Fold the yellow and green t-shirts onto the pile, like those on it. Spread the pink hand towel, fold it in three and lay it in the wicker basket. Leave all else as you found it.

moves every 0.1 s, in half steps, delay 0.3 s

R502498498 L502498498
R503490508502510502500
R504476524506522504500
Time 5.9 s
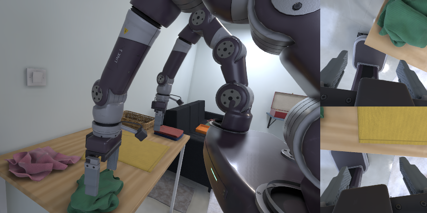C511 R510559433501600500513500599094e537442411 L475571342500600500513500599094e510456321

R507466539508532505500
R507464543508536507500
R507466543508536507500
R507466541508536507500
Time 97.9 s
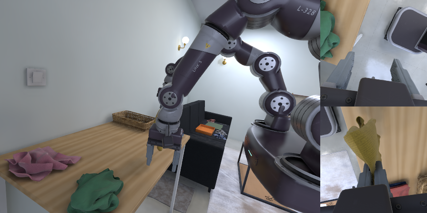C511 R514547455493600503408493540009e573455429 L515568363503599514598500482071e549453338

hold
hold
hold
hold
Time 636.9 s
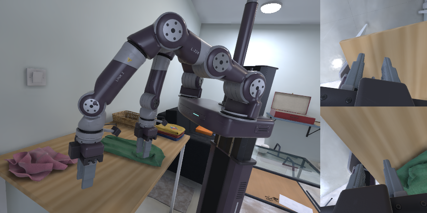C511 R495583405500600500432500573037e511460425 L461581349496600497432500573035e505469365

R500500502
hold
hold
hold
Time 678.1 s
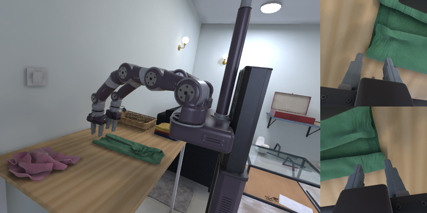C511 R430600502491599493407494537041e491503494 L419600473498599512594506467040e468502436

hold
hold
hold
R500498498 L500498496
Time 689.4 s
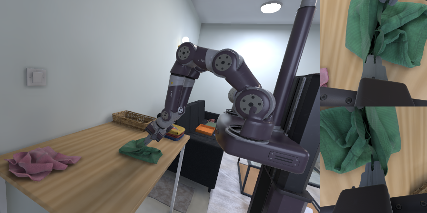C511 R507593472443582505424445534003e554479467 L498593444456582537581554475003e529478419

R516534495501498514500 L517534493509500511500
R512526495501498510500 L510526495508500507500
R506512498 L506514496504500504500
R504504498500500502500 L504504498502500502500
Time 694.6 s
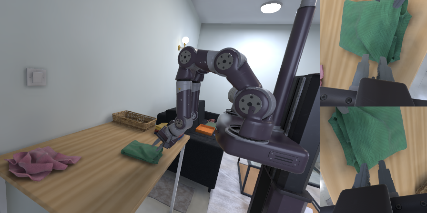C511 R516591469441581503425444535020e556476466 L507591441456580540580556476020e531475418

R446542520501500482500 L446542522487500489500
R465542514501500488500 L465544514491500491500
R483540507 L483540507
R496532502 L496532502
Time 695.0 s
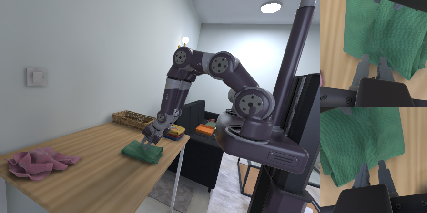C511 R500598474454589504417456535020e549482469 L490598447465589529585544470020e526480419

R502526500 L502524500
R502518500 L502518498
R502512498 L502512500
R502506498 L502508498
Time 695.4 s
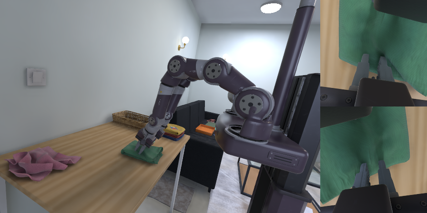C511 R496606476458591505416459535020e546489469 L487606449467591526586540469020e523487420

hold
R502500500
hold
hold
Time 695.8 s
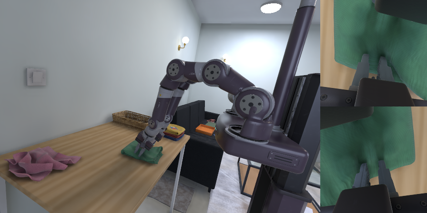C511 R497608476458591505416459535020e546491469 L487608448467591526586540469020e523489420

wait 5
R500504500 L500502500
R500508500 L500504500
L502504500
hold
hold
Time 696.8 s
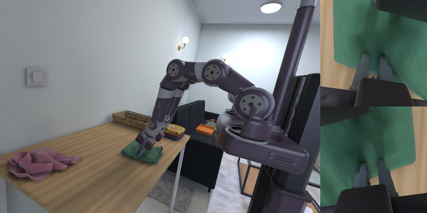C511 R496609476458591505416459535020e545492469 L487609448467591526586540469020e523490421

hold
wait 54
R517504493 L517502493
R531504488 L531502488
R541504485 L539502485
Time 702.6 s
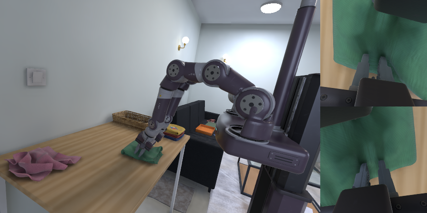C511 R496609476458591505416459535020e545492469 L487609448467591526586540469020e523490421

R543504485 L541502483
R541504485 L541502483
R539504485 L541502483
R541504485 L539502483
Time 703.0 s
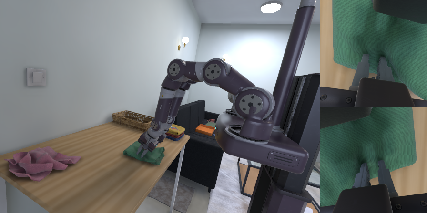C511 R502609474457590505416458534020e547490468 L492609447467591526586541469019e525488421

R541504485 L539502483
R541504485 L539502483
R541504483 L541502483
R541504483 L541502483
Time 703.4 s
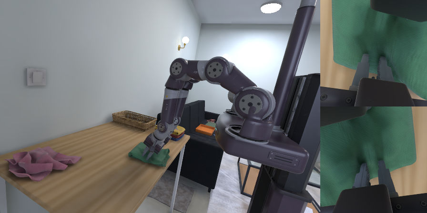C511 R509609471457590505416458534020e548489466 L500609444467590527586541469019e527487422

R541504485 L539502483
R541504485 L539502483
R539504487 L537502485
R527504490 L527502488
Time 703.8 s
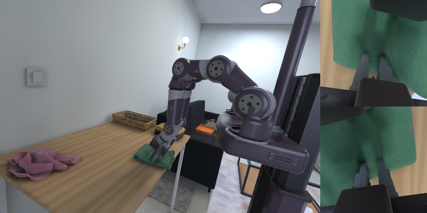C511 R516609468457590505416458535020e549488464 L507609441467591527586541469019e529487424

hold
hold
hold
hold
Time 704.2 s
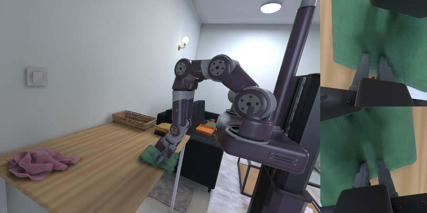C511 R522609466457590505416458534020e551488462 L514609438467591527586541469019e532487425

hold
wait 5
R508504497498510498500 L498502500500508500500
R512504495498518498500 L496502502500516500500
R512504495500514500500 L496502500500514500500
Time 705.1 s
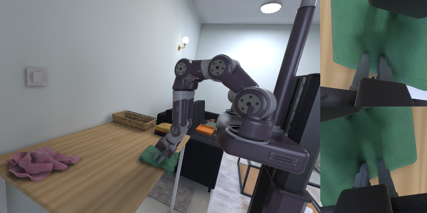C511 R522609466457590505416458534020e551488462 L514609438467591526586540469019e532487425

hold
R504504498500502498500
hold
hold
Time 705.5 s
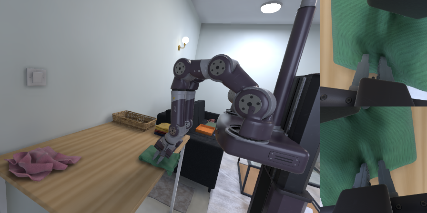C511 R524609465458590508419458542020e551488460 L513609439469591529583540463020e530487423

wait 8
Le517500487
R504498498500500500540 L500496500498500500540
R502482500500500500540 L498482502500500500540
R504470500500500498537 L496468502500500500540
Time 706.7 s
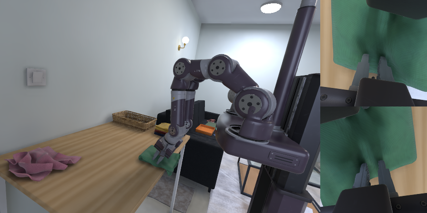C511 R524609465459591508419459542020e551488460 L513609439469591529584540463020e530487423

R502466500 L496462500500500500512
R498460500502500504500 L494460502502500506500
R490464505509496517500 L489464507505500518500
R485470509516494527500 L487470509508500531500
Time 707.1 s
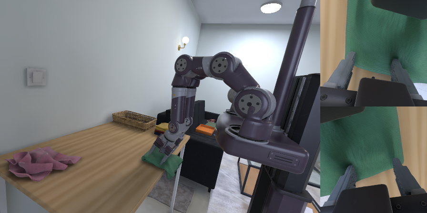C511 R524604465459591508419460542071e552482460 L512603439470591529584540462070e531481421

R483472511520494532500 L485474509511500537500
R483472511522494534500 L485472509511498537500
R483472511522492534500 L485472509511498537500
R483472511522492532500 L487472509511500537500
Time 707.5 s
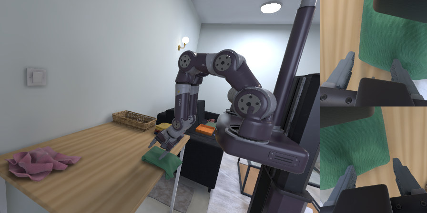C511 R521597467445582515425444535071e554480458 L509597441454582533575556465070e535480423

R483470511520494532500 L487472509511500539500
R487474509518494529500 L489474509510498535500
R494484506511496519500 L496484506
L500494500502500506500
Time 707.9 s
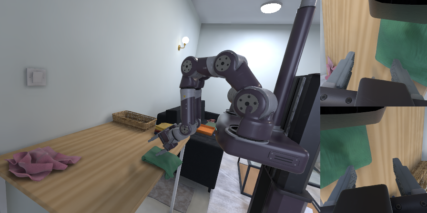C511 R517591469427565522439424521071e555485455 L506591443434564539557576470070e539485427

hold
Le522500472
R502498498
hold
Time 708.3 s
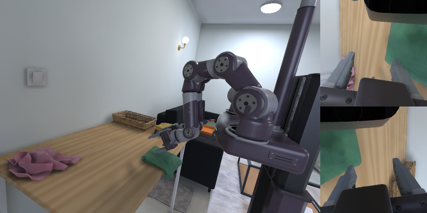C511 R516590470422557524445418517071e555488455 L505589443429558540550582472070e541488429

R504498498 L502500500
Le524496474
Le524496474
Le524496472
Le524496472
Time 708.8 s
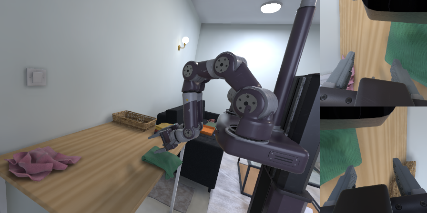C511 R516590470422557524445418517071e555488454 L505590443429558540551582472070e541488429

hold
hold
hold
Le506500496
L502498500
Le511500491
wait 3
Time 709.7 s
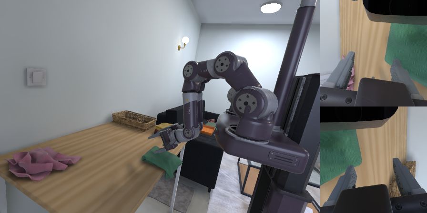C511 R516590470422557524445418517071e555488454 L505590443429558540551582472070e542488428

hold
B499500500
B491500499
B477500497
B461501495
Le509502489 B449501494
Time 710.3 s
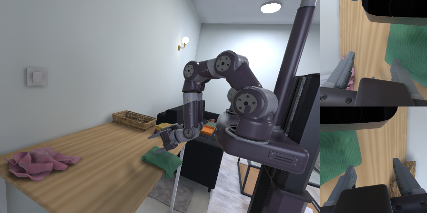C511 R516590470422557524445418517071e556488454 L505590443429558540551582472070e543488428

B442501493
Le509502487 B440501492
B443501492
B451501494
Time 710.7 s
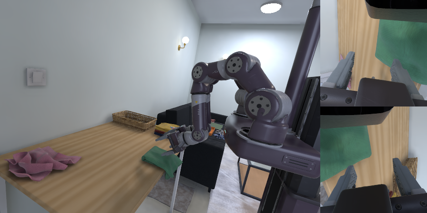C511 R533589465422557525446418517071e575488447 L521589438429558540550582472070e562487421

Le509500489 B463500496
B478500497
hold
hold
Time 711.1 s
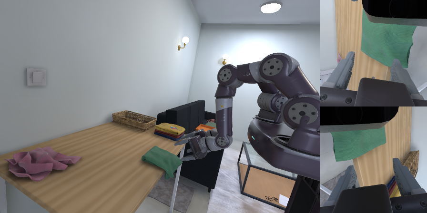C511 R555589458422557526446418519071e595488441 L544589432430557542549582470070e581487414

hold
Le511500489
hold
hold
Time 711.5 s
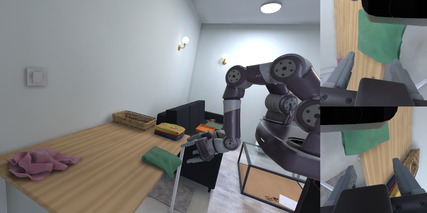C511 R559589457422557527446418519071e597488440 L547589431430558542549582470070e583487413

hold
hold
hold
hold
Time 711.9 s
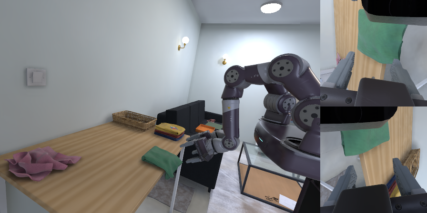C511 R559589457422557527446418519071e597488440 L547589431430558542549582470070e583487413

hold
Le513496485
hold
hold
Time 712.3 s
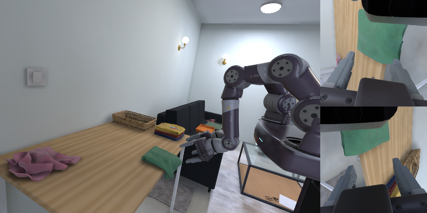C511 R558590457423557527446418519071e597488440 L546590431430558542549582470070e583487413

R499520486503496508520 L501520488505500508520
R498540474505490516500 L500542476509502515500
R496552466507486521500 L502554470511504519500
R503484508498504494500 L502484506496498496500
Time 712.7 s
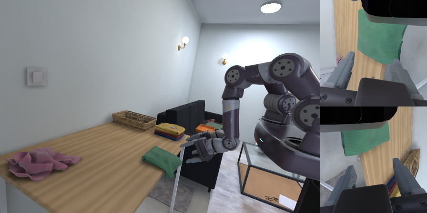C511 R558590457422557527446418519071e596490440 L546590431430557543549582471070e583490413

hold
L509468513493498487500
R505464520497508488500
hold
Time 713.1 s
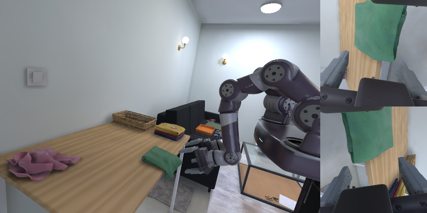C511 R557596454417550524452413514091e596499437 L545596427426550545543587474090e581500413

R506468523497506488500 L499464518495502490500
R504466524497498488500 L495462516497508492500
R499476516498486496500 L494476504500514498500
R497494508502478502500 L492496495502518502500
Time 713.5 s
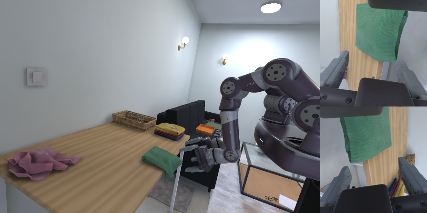C511 R558596454417551524451414514091e596496439 L546596427427551544544586473090e582495412

R496494506502480502500 L492494495502516502500
hold
L502496498502504500500
hold
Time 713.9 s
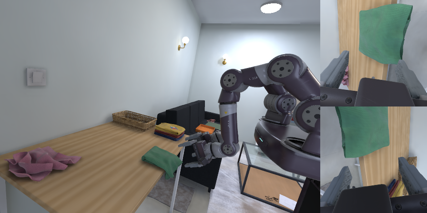C511 R557591458417554516447416510091e596492449 L544591429433553551543585468090e576492407

R502498500
R500506496500498504500 L502506498502500502500
R501522482501494512500 L505524490507502509500
R502538470501490520500 L511540485511504515500
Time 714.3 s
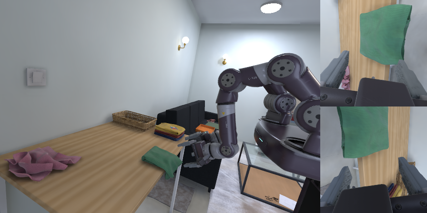C511 R557591458417554514447416508091e596492450 L544591429434553553542585468090e575492406

R503544464502488522500 L513546481513506517500
R504544468502490522500 L513546481513506517500
R505544480503494520500 L511546487513504515500
R507546492501496518500 L508546495513502515500
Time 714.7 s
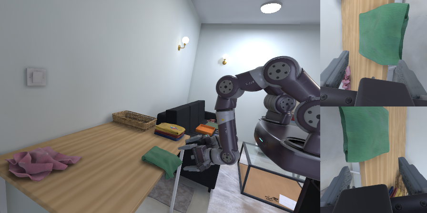C511 R557597454411545510455411506091e596505447 L545597427432545557535589471090e573506405

R508546499501498516500 L506546496511502513500
R508546499501498516500 L506548498511502513500
R506548498501498518500 L504548498511502513500
R504542498501500516500 L504542498511502511500
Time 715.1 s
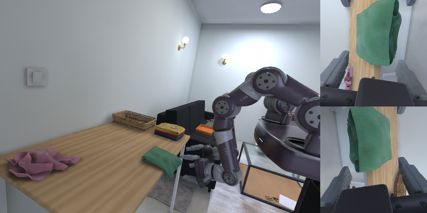C511 R557606451406532507468405503091e598523446 L547606425429532563524595479090e574524402

R502524500501500508500 L502524498506500506500
hold
R502498500500500500500
hold
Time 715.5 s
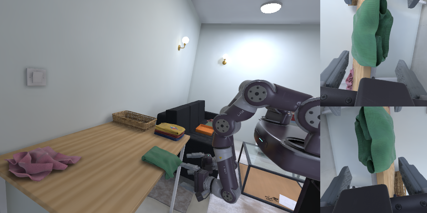C511 R558615451403522506478402502091e601535446 L547615425428522565516598486090e576536399

R498504498500500504504 L498504502504500502504
R486516497501502514500 L490516505511498511500
R474522500502504522500 L479522509515496517500
R461514509502506524500 L465514514515494517500
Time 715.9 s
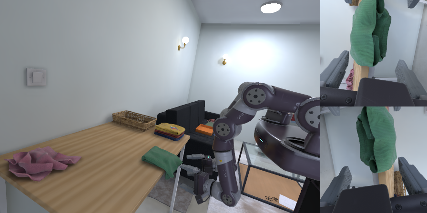C511 R558616451402521507480402502091e602538446 L547616425427520565515598486090e577539399

R455504517503506518500 L455504519511494513500
R452500521 L452500523506496506500
R459498519500504502500 L461498519502496502500
L477498508
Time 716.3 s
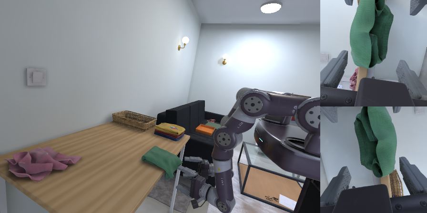C511 R552620452401506510494400501094e604549446 L541620427424506564504600497094e579549396

R496498502
L502498498
hold
R494498504 L494498504
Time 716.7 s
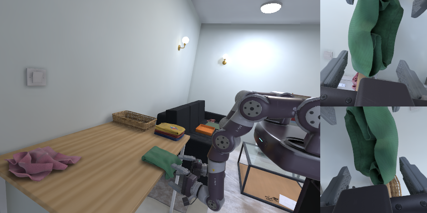C511 R545620455401503512497400501094e603549447 L534620430422503563503600498094e577549396

R477498510500502500500 L475498512500498500500
R465496516500504500500 L459496519500496500500
R463498515 L455496519
R465496516 L459496517
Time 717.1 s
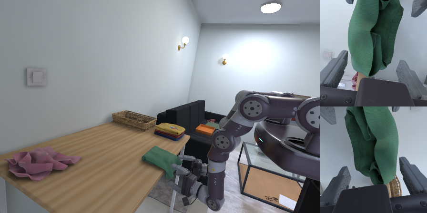C511 R544620455401504512496400501094e603549448 L533620430422503563503600498094e577549396

R471496514 L465498516
R477496510 L473496514
hold
L498498500
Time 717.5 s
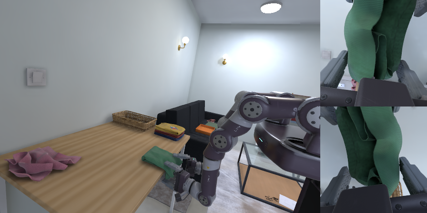C511 R536619459401504514497400501094e601549450 L524619434421503561503600498094e574549396

hold
hold
hold
hold
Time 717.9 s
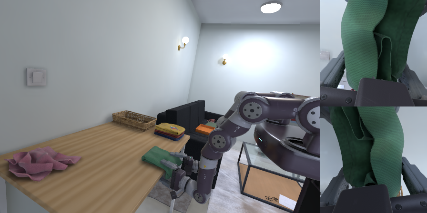C511 R534619460401504514496400501094e601549450 L521619436421503561503600498094e573549395

R502492498 L504492498
R506486496 L508486497
R510484495 L514484495
R517486493 L521484491
R523482492 L527482488
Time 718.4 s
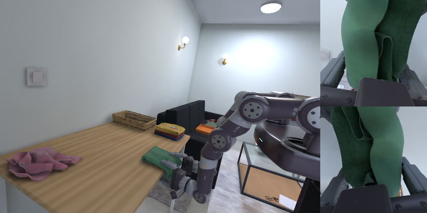C511 R534618459401504514496400501094e600548450 L521619435421503561503600498094e573548396

R527480488 L531480486
R529476486 L533478486
R529474488 L529474488
R525470490 L525468490
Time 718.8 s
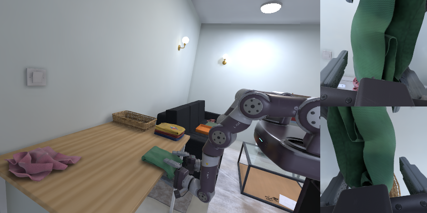C511 R537615458401504514496400501094e600544449 L526615433421504561503600498094e574544397

R519468491 L521468491
R510478495 L512478495
hold
hold
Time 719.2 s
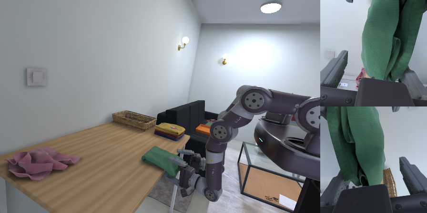C511 R543610456401504514496400501094e599538447 L532610431421504561503600498094e574538399

hold
hold
hold
hold
